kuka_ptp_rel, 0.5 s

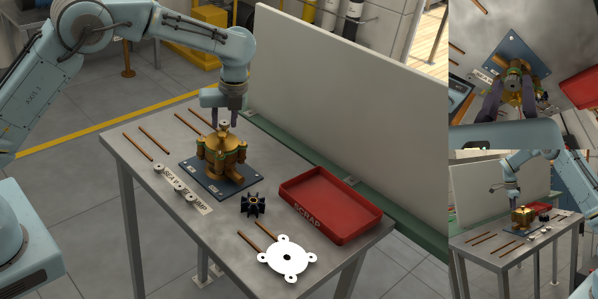R joints 11 37 -3 77 -20 77 86, 631 -133 119, 0 0 -100, 85 -53 0, 34. Torso joints 478. Base. Camera 31 -811 717, 52 61 -60, 78 -63 4

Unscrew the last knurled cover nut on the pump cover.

PTP_REL {A1 -6.07, A2 -1.00, A3 -11.03, A4 3.15, A5 7.37, A6 -1.18, A7 44.71}
GRIP(17.6)
